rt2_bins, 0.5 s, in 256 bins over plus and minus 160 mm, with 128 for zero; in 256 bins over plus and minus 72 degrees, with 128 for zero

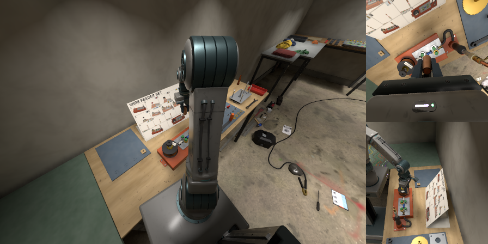R 455 -201 272, 0 0 -100, -24 -97 0, 22. Base. Camera -9 107 765, 57 -36 -73, -54 -84 0

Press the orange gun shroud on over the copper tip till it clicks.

0 96 51 162 128 128 160 233 128 128 128
